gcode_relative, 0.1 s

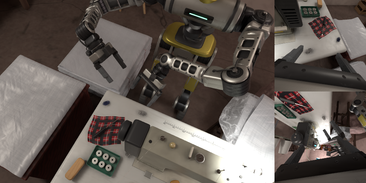R 398 -225 223, 24 78 -57, -94 5 -33, 110. L 392 -103 102, 62 -29 -73, -43 -90 0, 110. Camera 802 13 926, -45 -15 -88, -41 91 5

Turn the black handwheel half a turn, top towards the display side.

T1 G91 G1 X19.2 Y9.5 Z-2.6 A0.3 B0.3 C0.2 S110.0
T2 G91 G1 X0.0 Y0.0 Z0.0 A0.0 B0.0 C0.0 S110.0
